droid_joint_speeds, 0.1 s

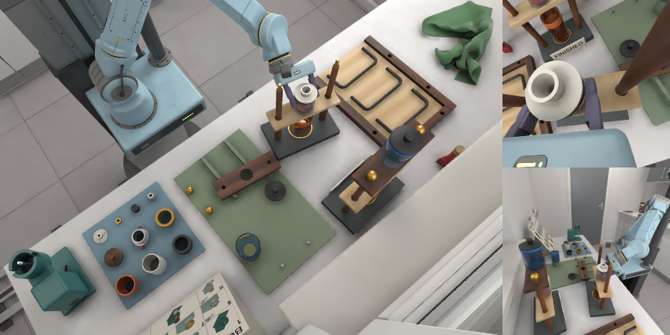R joints -84 29 -40 107 131 -43 122, 493 344 197, 82 -19 -54, -23 -97 -1, 56. Torso joints 459. Base. Camera 853 -21 1055, -31 18 -93, 61 79 -5

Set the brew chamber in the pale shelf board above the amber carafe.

[-0.01, 0.00, -0.01, 0.01, -0.02, 0.01, 0.02, 0.04, 0.000, 0.000, 0.000, 0.00]
